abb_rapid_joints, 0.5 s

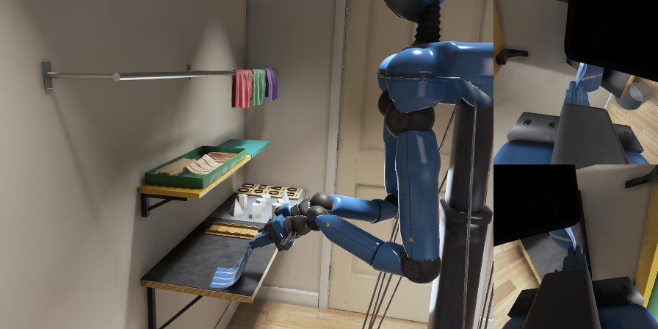R joints -36 -14 117 -36 -54 -47, 489 -45 919, 87 5 -50, 50 -1 87, 3. L joints -31 -16 119 -29 -49 -55, 491 66 918, 86 -9 -50, -50 1 -87, 3. Torso joints 688. Base. Camera 204 1343 1468, 23 -95 -22, -97 -24 2
T_ROB_R: MoveAbsJ [-36.5,-13.6,117.3,-35.8,-54.1,-46.7], vmax, fine, tool0;
T_ROB_R: g_MoveTo 2.7;
T_ROB_L: MoveAbsJ [-30.5,-16.0,119.0,-28.6,-48.9,-55.1], vmax, fine, tool0;
T_ROB_L: g_MoveTo 2.9;
Set_torso [688.5];
Set_base [0.0,0.0,0.0];

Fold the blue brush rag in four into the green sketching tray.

T_ROB_R: MoveAbsJ [-33.3,-9.7,124.1,-29.6,-61.4,-56.5], vmax, fine, tool0;
T_ROB_R: g_MoveTo 0.0;
T_ROB_L: MoveAbsJ [-29.7,-10.9,124.9,-24.2,-58.4,-62.0], vmax, fine, tool0;
T_ROB_L: g_MoveTo 0.0;
Set_base [0.0,-0.1,0.0];
